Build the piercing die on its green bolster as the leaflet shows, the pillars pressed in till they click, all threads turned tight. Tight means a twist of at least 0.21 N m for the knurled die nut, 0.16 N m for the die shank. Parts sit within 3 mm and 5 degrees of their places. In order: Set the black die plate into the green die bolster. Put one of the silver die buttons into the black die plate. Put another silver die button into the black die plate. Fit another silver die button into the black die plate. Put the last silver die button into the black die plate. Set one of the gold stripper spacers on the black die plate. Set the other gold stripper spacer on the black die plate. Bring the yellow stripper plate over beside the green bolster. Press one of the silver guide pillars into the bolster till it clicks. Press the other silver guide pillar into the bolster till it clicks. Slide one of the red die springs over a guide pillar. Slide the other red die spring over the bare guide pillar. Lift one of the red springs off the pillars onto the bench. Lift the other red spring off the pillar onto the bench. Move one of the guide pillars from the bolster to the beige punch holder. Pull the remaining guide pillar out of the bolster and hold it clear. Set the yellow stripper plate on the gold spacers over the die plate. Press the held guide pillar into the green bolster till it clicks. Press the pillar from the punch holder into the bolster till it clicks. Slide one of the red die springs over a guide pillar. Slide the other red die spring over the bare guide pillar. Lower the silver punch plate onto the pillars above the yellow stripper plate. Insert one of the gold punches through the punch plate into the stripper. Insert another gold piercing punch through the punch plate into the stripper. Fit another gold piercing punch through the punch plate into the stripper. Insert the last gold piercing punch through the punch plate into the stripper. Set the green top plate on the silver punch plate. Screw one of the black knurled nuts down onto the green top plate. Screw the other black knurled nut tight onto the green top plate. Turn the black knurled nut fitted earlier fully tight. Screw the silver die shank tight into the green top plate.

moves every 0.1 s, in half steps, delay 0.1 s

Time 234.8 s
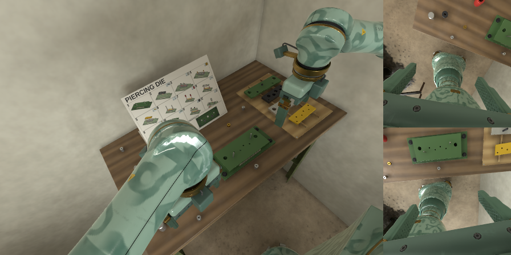C552 R554612341500600500574500568110e621582354 L487612283500600501574500567110e454564218

hold
B501500499
B503500497
R500500500 L500500500 B506500493
B509500489
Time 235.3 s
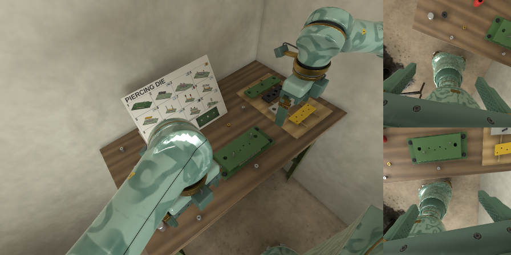C552 R554612342500600500574500567110e621582354 L487612284500600501574500567110e454564219

B512500486
B515500484
B518500481
B520500478
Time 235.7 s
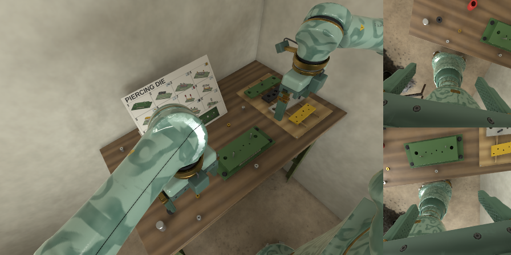C552 R555612347500600500577500564110e622582356 L486612292500600501577500564110e450564228

B522499475
B524499473
L502498500 B525499472
B526500471
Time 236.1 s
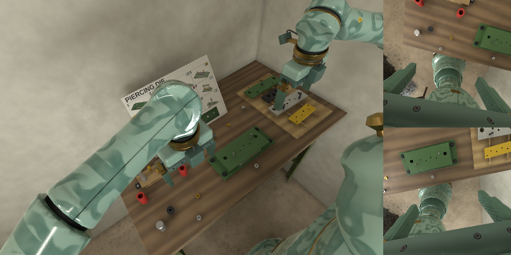C552 R558612355500600500582500558110e625582359 L485612306500600501582500557110e444564244

B527500470
B527499470
B527499470
B527499470
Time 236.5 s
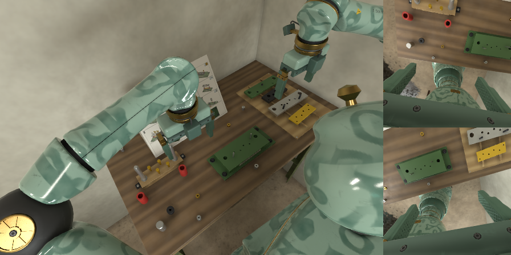C552 R562612365500600500587500550110e630582363 L484612322500600500587500550110e439564264

B526499471
B525500472
B523500473
B521500476
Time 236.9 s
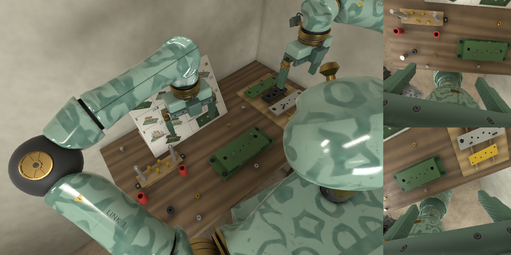C552 R567612374500600500591500542110e634582366 L486612338500600500591500542110e436564284

R501498498 B520499478
B518500480
B515500483
B512500487
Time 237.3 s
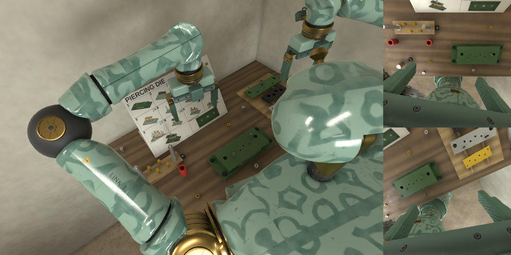C552 R571612380500600500593500537110e638582368 L488613350500600500593500536110e434564300

B509500490
B506500493
hold
hold
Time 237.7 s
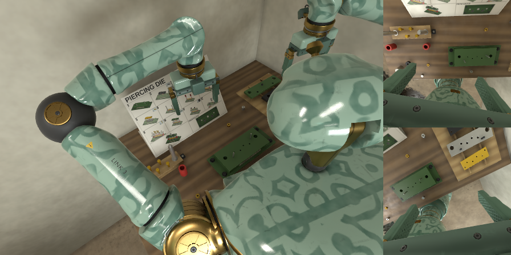C552 R573612383500600500594500534110e640582369 L489612355500600500594500534110e434564308

hold
R500502498 L500502498
R500514502e501504498 L500514502e505496495
R500526502e502514500 L500526502e508500492
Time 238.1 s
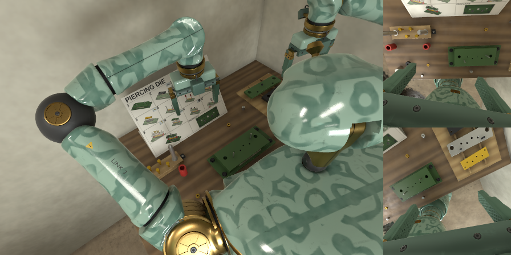C552 R573612383500600500594500534110e640582369 L489613355500600501594500534110e434564308

R500528500e502522501 L500528500e508506492
R500518498e502516500 L500518498e506504490
Le504498493
R501498496 L501498496
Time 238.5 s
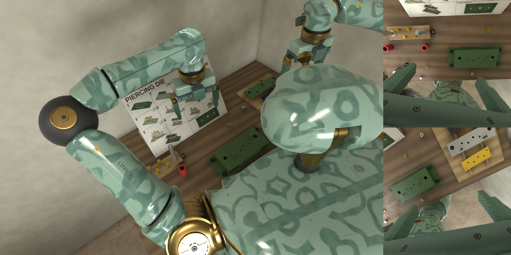C552 R573618383500600500594500534110e640585369 L489618355500600500594500534110e435564306

hold
hold
hold
R504512516500510500500 L474496504500502500500
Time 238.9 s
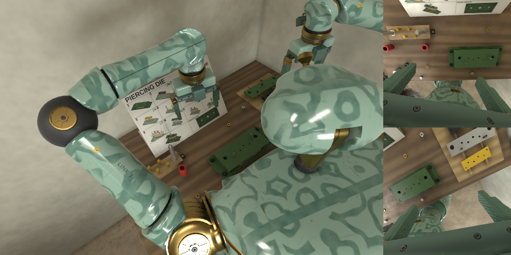C552 R573617383500600500594500534110e640585368 L489618355500600500594500534110e436564306

R506526534500520500500 L444494507
R508542550500528500500 L417502514500504500500
R508556558500534500500 L401510518500506500500
R511566561500538500500 L395518517500506500500
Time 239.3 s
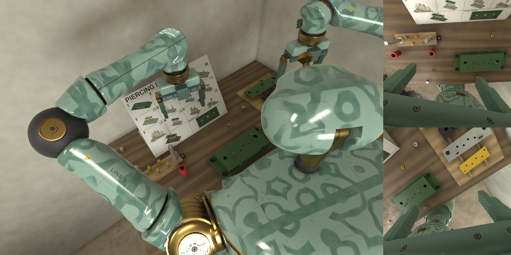C552 R574624391500600500598500518110e641588370 L476618357500600501595499531110e430567302

R510566559502538500500 L395524517500506502500
R510566557502538500500 L395528517500506502500
R510566557502536500460 L397532517500506502500
R510568557502536500460 L399536516500506502500
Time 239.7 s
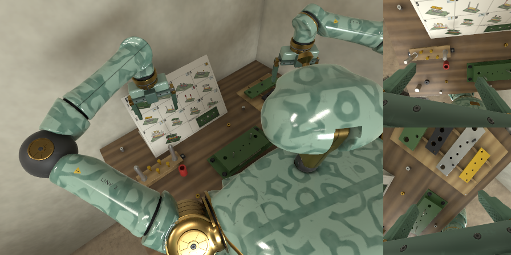C552 R576639404500600500600500490110e641596372 L453623361501600501596499527110e421577298

R510568557502538500460 L401540518500506502460
R510568557502538501484 L401544518500506502460
R510568557502538501500 L403550517500506502460
R510568557502536500500 L407554516500508500460
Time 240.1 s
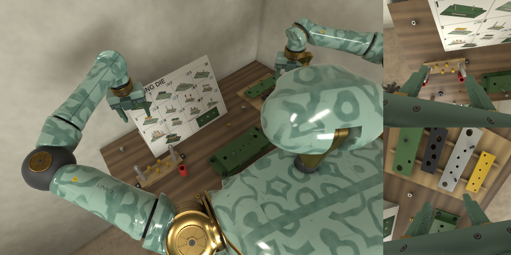C552 R578654416500600500593500463058e639603375 L432633365500600500597500523055e415586295

R509568555500536500500 L409558516500508500500
R509570555500538502500 L413566515500506502500
R509570553502538501500 L419570515500506502500
R509572553502538500500 L425576514502506501500
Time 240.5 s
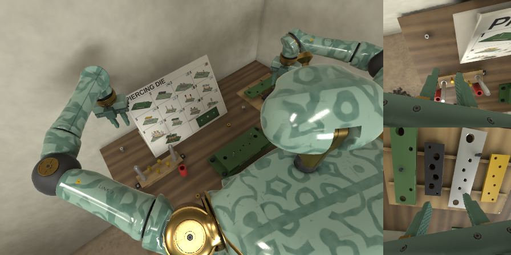C552 R580669429500600500579500439058e634610379 L413646369500600500598500518030e412596296

R508568550502536500500 L431582513502506501500
R505560538502530500500 L439590511500506502500
R504546526502522500500 L449596510500506502500
R501524512502512501500 L463600509502506501500
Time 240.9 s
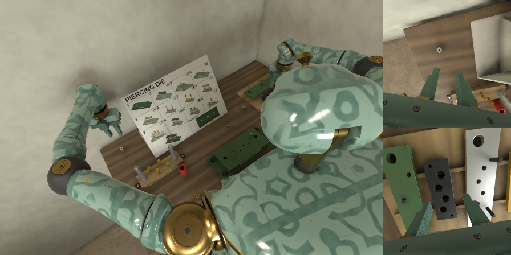C552 R582682437500600500563500423058e628618382 L400662371500600500599500514030e412606300

L473600507502508501500
L484586504502506501500
L495566503502504501500e505526511
L500534502
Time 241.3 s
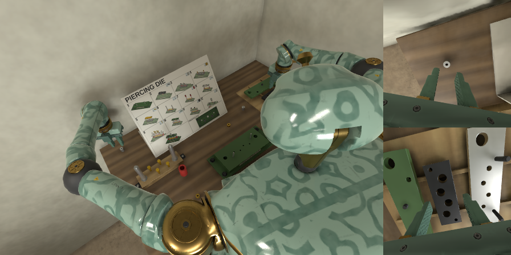C552 R582685439500600501559501419058e627620382 L393684372500600500600500509030e413617304

L502510500
L502500500
hold
R500502500500500500496
